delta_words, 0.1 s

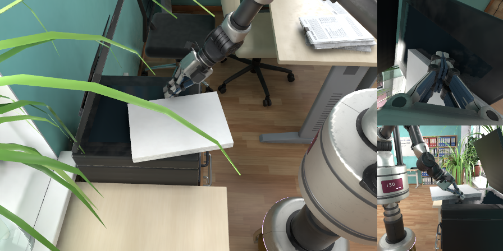R -64 727 689, -69 71 -15, 69 71 15, 0. Camera 1061, 0 80 60, 100 0 0

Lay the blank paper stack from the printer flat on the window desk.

R right 2 up 10 away 2 tipaway 0
